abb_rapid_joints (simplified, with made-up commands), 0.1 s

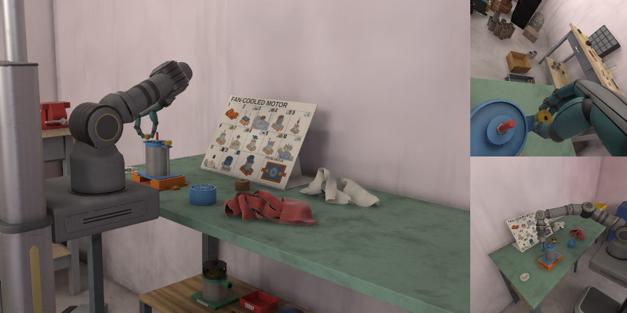R joints 0 65 68 61 -22 79 -84, 432 333 159, 1 -1 -100, -67 74 -2, 17, tips 14 24 104, 20 53 105, 5 55 105. Torso joints 592. Base. Camera -620 -1223 463, 67 72 -20, 73 -68 1
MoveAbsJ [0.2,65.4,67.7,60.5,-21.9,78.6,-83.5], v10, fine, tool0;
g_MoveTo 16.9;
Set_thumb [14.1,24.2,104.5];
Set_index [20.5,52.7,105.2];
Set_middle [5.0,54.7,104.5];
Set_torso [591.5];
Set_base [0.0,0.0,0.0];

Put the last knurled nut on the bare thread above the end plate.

MoveAbsJ [-8.7,70.3,66.9,46.2,-24.6,92.8,-96.4], v600, fine, tool0;
g_MoveTo 2.0;
Set_thumb [14.1,40.5,99.4];
Set_index [18.5,45.8,103.6];
Set_middle [5.1,48.2,102.3];
Set_base [0.2,0.0,0.0];
